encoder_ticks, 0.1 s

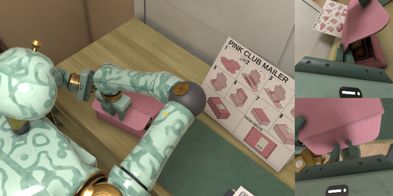R joints 111 4 -110 104 118 -81 118, 380 34 147, 10 0 -100, 5 -100 1, 26. L joints 5 21 -2 114 99 -69 -101, 461 137 121, 50 -83 -24, -46 -2 -89, 6. Torso joints 383. Base. Camera -123 -482 1118, 50 38 -78, 61 -79 0
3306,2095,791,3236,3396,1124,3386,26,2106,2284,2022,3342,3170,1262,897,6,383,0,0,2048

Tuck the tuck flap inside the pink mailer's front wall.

3293,2082,754,3262,3269,1158,3448,26,2107,2285,2022,3342,3173,1263,905,0,383,0,0,2048
